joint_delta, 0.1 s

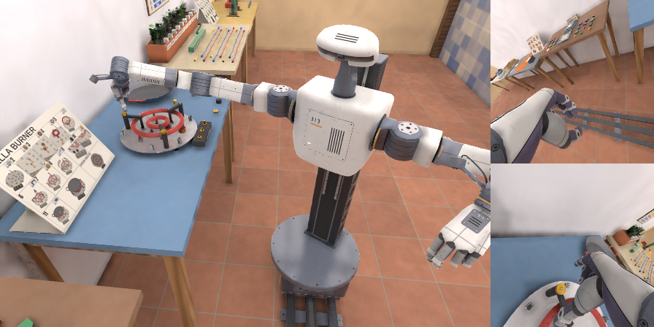R joints 88 81 -62 41 36 -90 63, 331 -885 155, 0 0 -100, -35 -93 0, 72, tips 15 -12 123, 15 106 124, 6 43 75, -10 40 66, -21 39 60. L joints 82 95 -52 116 102 -79 5, 420 410 223, 0 -1 -100, -94 34 0, 25, tips 15 -27 124, 24 -67 126, 7 -67 126, -10 -40 66, -21 -40 60. Torso joints 560. Base. Camera 1008 308 819, -62 -47 -63, -59 80 -1

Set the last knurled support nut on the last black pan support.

R491509475510527512517499t500501500i500500500m500500500r500500499l500500500 L492512485510497524496499t500500500m500500500r500500500l500500499 T511
